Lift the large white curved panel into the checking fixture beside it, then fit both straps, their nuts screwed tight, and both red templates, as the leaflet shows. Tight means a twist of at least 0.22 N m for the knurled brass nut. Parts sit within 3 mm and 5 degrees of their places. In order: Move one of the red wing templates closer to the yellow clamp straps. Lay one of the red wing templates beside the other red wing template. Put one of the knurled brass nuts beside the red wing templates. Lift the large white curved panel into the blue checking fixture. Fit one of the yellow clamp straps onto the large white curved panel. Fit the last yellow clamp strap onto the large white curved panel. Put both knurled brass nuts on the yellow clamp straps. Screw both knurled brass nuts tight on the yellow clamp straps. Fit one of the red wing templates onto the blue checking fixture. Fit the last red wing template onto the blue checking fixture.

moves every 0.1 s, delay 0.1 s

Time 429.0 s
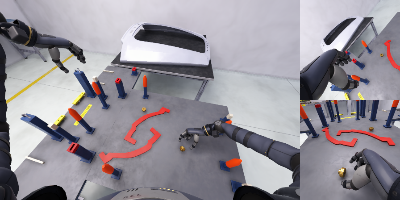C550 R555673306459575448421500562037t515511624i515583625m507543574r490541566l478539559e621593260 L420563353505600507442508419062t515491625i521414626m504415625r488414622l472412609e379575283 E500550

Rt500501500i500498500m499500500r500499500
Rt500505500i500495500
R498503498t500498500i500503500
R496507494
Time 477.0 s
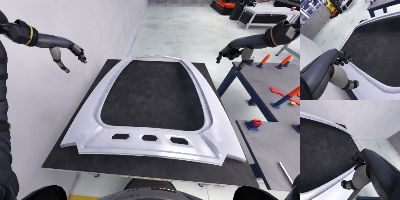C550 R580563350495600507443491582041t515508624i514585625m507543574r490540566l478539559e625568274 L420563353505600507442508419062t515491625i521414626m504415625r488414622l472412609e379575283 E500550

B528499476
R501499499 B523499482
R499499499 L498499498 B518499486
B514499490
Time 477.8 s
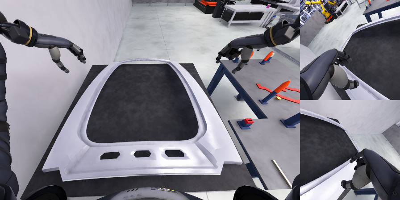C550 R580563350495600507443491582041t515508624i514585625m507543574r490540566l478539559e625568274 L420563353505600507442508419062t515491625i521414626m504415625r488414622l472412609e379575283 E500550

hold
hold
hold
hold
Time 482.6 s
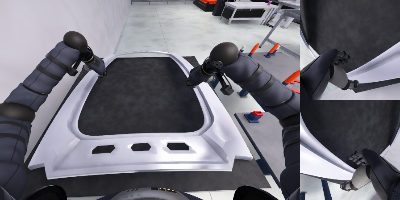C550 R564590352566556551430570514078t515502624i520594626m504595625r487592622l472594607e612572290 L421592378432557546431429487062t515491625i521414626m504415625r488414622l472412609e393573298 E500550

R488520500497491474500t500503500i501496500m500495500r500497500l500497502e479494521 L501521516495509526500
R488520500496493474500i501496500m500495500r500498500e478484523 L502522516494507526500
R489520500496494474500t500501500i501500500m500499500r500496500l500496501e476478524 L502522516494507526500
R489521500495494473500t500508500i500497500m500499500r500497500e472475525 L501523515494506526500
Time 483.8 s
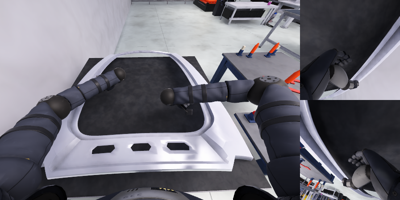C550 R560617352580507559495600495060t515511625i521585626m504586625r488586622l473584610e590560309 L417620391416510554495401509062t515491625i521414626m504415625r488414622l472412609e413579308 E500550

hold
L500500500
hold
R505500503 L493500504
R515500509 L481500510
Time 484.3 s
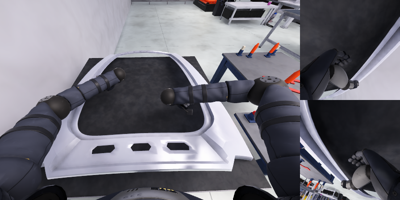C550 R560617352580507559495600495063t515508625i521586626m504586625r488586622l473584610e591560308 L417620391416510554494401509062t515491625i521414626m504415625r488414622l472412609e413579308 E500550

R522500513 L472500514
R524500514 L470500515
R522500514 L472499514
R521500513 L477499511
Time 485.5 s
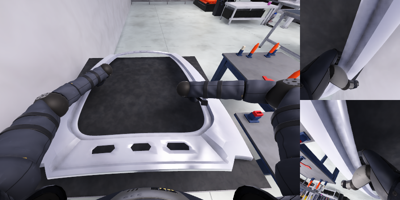C550 R579617364580507559495600495063t515508625i521586626m504586625r488586622l473584610e601558303 L397620402416510554494401509062t515491625i521414626m504415625r488414622l472412609e413576309 E500550

Rt500504500i500496500m500495500r500495500 Lt500496500i500504500m500505500r500505500l500506500
Ri500496500m500495500r500495500l499502499 Li500504500m500505500r500505500l500505500
Rt500504500i500495500m500495500r500495500l499503498 Lt500497500i500505500m500505500r500505500l500505500
Rt500504500i500495500m500495500r500495500l499503498 Lt500496500i500505500m500505500r500505500l500505500
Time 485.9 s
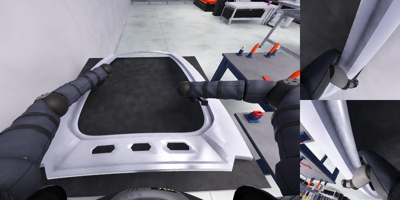C550 R579617364580507559495600495055t515512625i521582626m504581625r488581622l473583611e601558303 L397620401416510554494401509054t515488625i521418626m504420625r488419622l472418609e413576309 E500550

Rt500504500i500495500m500495500r500495500l499503498 Li500505500m500505500r500505500l500505500
Rt500504500i500495500m500495500r500495500l499508498 Lt500496500i500505500m500505500r500505500l500505500
Rt500504500i500494500m500495500r500495500 Lt500496500i500506500m500505500r500505500l500505500
Rt500505500i500494500m500495500r500495500 Lt500496500i500506500m500505500r500505500l500505500
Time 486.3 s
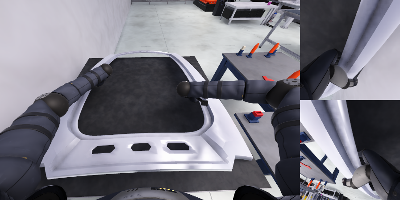C550 R579617364580507559495600495043t515517625i521575626m504574625r488575622l473586610e601558303 L397620401416510554494401509044t515484625i521425626m504426625r488425622l472425609e413576309 E500550

Rt500505500i500494500m500495500r500495500 Lt500495500i500506500m500505500r500505500l500505500
Rt500505500i500494500m500495500r500495500 Lt500495500i500506500m500505500r500505500l500505500
Rt500505500i500494500m500495500r500495500 Lt500494500i500506500m500505500r500505500l500505500
Rt500505500i500494500m500495500r500495500 Lt500494500i500506500m500505500r500505500l500505500
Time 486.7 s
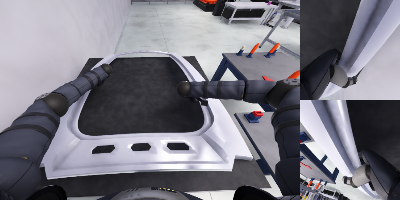C550 R579617364580507559495600495031t515522625i521567626m504568625r488569622l472590609e601558303 L397620401416510554494401509031t515478625i521433626m504432625r488432622l472431609e413576308 E500550

Rt499505500i500494500m500495500r500500499 Lt500494500i500506500m500505500r500505500l501505500
Rt499505500i500493500m499500500r500501500 Lt500494500i500506500m500505500r500500499l501505500
Rt500505500i500499500m500501500 Lt500494500i500507500m500505500r500499500l500505500
Rt500505500i500500499 Lt500494500i500507500m500501500l500499500
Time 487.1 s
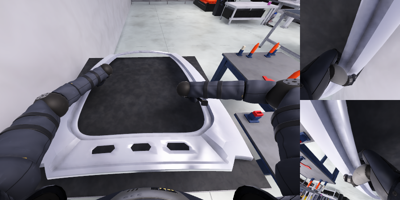C550 R579617364580507559495600495021t515528625i521563627m504566626r488568622l472591609e601558303 L397620401416510554494401510018t515471625i521440626m504438626r488434622l472436609e413576308 E500550

Rt500505500 Lt500494499i500502499l500499500
Rt500505500 L499498500t500494500
R500499500t500505500 Lt500495500
Rt500505500 Lt500499500i500504499m500502499r500501500l500501500
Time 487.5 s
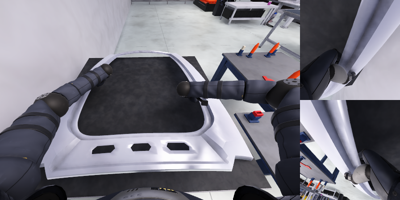C550 R579617364580507559495600495017t515534625i521565626m504567626r488569622l472591609e601558303 L396620401416510554494401510011t515465625i521440626m504437626r488433622l472435609e413576308 E500550

Rt500505500 Lt501487495i499512497m500506498r500503499l500502500
Rt500501499i500498499m500499499r500499500 Lt503473487i499519493m500510496r500505499l501503499
Rt501514494i500490497m500495498r500497499l500499500 Lt505464480i498523489m500512494r500506498l501504499
Rt503528486i499482494m500491496r500495499 Lt505465481
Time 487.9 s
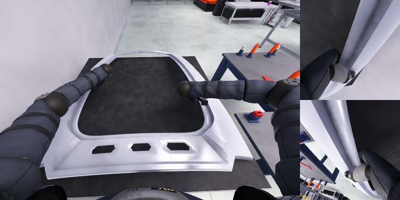C550 R579617364580507559495600495014t515537625i521565626m504567625r488569622l472590609e601558303 L396620401416510554494401510008t515463624i522442626m504439625r487435622l472436609e413576308 E500550

Rt505536480i499478492m500488496r500494498l500498501 Li497523490m501512495
Rl500497501 Lt504465481i494522490
Rt504534481r501494498
Rl500499500
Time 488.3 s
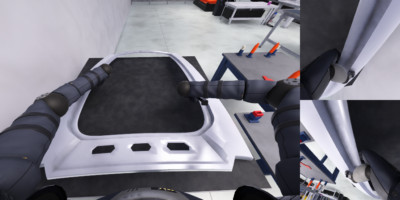C550 R580617364580507559495600495011t516539624i522563625m504565625r487568621l472587610e601558303 L396620401416510554495401510007t514462624i521442626m504439625r487435621l472436609e413576308 E500550

hold
hold
Rr500495499l500499500
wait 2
R499497499 L501496500
R499495499 L501494500
R499491499 L502490500
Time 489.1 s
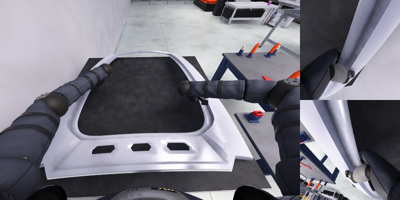C550 R580617364580508559495600494010t516539623i522564626m504566625r487568622l472586610e601557302 L396620401416510554495401511007t515462624i522442626m504439625r487435621l472436609e412576308 E500550

R499486499 L502485499
R499481499t503532483i498477491r501493498l500499500 L501480499i498525488r501505499l503504499
R499476498t504532482i498477491r501494498 L501475499i498524489l501503500
R499472497 L501469498
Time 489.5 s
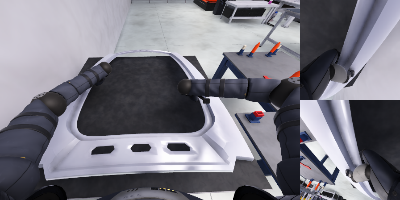C550 R580614363580509559494600492010t516543623i521567626m504569626r487571622l472585610e602555300 L396617400416511554494401512007t514459623i520440627m504437626r487433622l471434609e411574306 E500550

R499467496r500494498e501485500 L502464496
R499467497e501484500 L502465496
R499471498 L502469498
R498476498r501494499 L502474498
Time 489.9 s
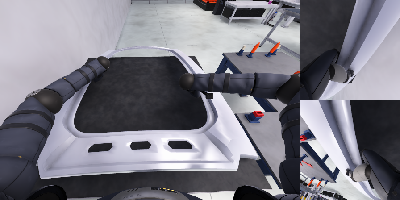C550 R580606363580509559494600492010t516544622i521569626m504571626r487573622l472585610e603551300 L396609400416511554494401512006t513459623i518439627m504436626r487433622l470434610e410571307 E500550

R499477498 L502475498
R499479497 L502478497
R499482497 L502480496
L502483496
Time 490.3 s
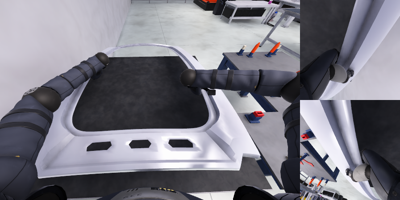C550 R580602363580509559494600492010t516545622i521569626m504571626r487573622l472585610e604549299 L396605400416511554494401512006t513459623i518438627m504436626r487433622l470434610e409570307 E500550

R498487497
hold
hold
hold
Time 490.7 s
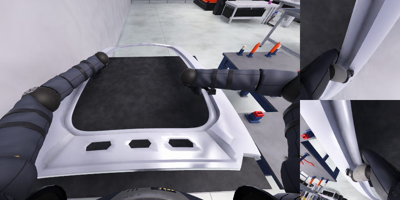C550 R580601363580509559495600492010t516545622i521569626m504571626r487573622l472585610e604549299 L396605400416511554494401512006t513459623i518439627m504436626r487433622l470434610e409569307 E500550

R499486497 L502484496
R499482497e500490500 L502480496e498489500
R498477497e499485500 L502475497e499483500
R498473496e499481500 L502471497e499480500
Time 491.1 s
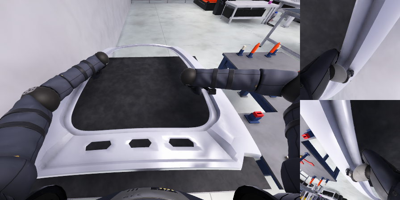C550 R580602363580509559495600492010t516545622i521569626m504571626r487573622l472585610e604549299 L396605400416511554495401512006t513459623i518439627m504436626r487433622l470433610e409569307 E500550

R499470496e500479500 L502468496e498479500
R499465497e500476500 L502463496e498477500
R498461497e500474500 L502459496e498474500
R498461496e500473500 L502460496e498473500
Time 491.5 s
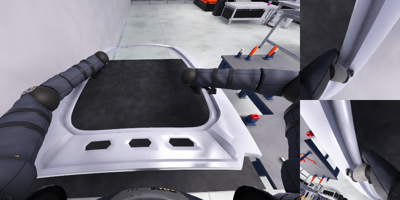C550 R580600363580509559495600492010t516545622i521569626m504571626r487573622l472585610e604548299 L396604400416511554495401512006t513459623i518439627m504436626r487433622l470433610e409569307 E500550

R498465496e500474500 L502463496e499474500
R499467496e500475500 L502464497e499475500
R499467497e500476500 L502465497e499476500
R499466497e499475500 L502465497e499475500
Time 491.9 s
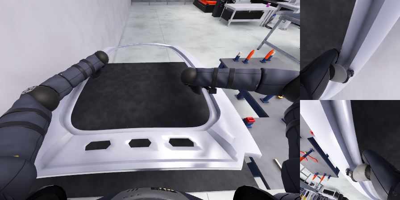C550 R580600363580509559494600492010t516545622i521569626m504571626r487573622l472585610e604548299 L396604400416511554494401512006t513459623i518438627m504436626r487433622l470433610e409568307 E500550

R498466497e499475500 L502464496e498475500
R498468496e499477500 L502465495e498477500
R498467496e500477500 L502465495e498477500
R499467496e500477500 L502466496e499477500
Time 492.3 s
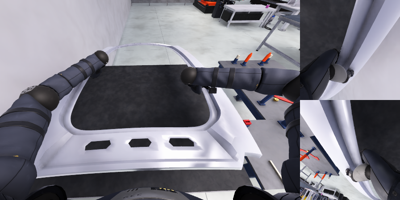C550 R580600363580509559495600492010t516545622i521570626m504571627r487573622l472585610e604548299 L396603400416511554494401512006t513458623i518438627m504436626r487433622l470433610e408568307 E500550

R499467496e500476500 L502465497e499476500
R498468496e499477500 L502466496e499477500
R498467496e499476500 L502465496e499476500
R498466496e500475500 L502464496e499475500
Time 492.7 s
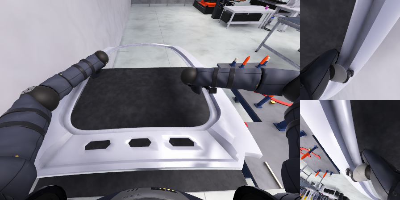C550 R580600363580509559494600492010t516545622i521569626m504571627r487574622l472585610e604548299 L396604400416511554495401512006t513458623i518438627m504436626r487433622l470433610e408568307 E500550

R499466496e500475500 L502464496e499475500
R499466496e500475500 L502463495e498475500
R499467495e500475500 L502464495e498475500
R498466495e500475500 L502464496e499475500
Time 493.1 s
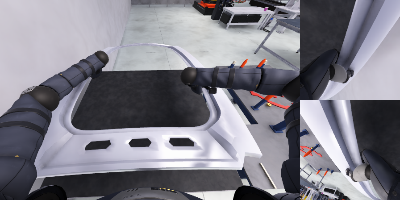C550 R580600363580509559494600492010t516545622i521570626m504571627r487573622l472585610e604548299 L396604400416511554495401512006t513458623i518438627m504436626r487433622l470433610e408568307 E500550

R498466496e499475500 L502465496e499475500
R499466496e500475500 L502465496e499476500
R499468496e500476500 L502465495e499477500
R499467495e500476500 L502464495e499476500
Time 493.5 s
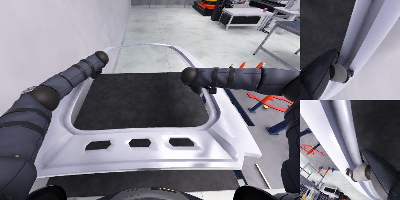C550 R580600363580509559495600492010t516545622i521570626m504571627r487573622l472585610e604548299 L396604400416511554494401512006t513458623i518438627m504436626r487433622l470433610e409569307 E500550

R498468495e499476501 L502466495e499476500
R498472495e499478501 L502470495e499477500
R499477495e499484501 L502475495e499483500
R499481496e499491500 L502480495e499491500
